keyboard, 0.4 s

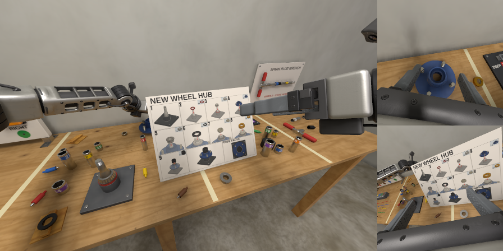R 153 109 227, -54 48 69, 84 25 48, 110. L -217 294 585, 11 68 73, 99 0 -15, 80. Base. Camera 1273, 0 54 84, 100 0 0

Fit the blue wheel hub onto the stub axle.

L> d1 f8 w5 k1 q2
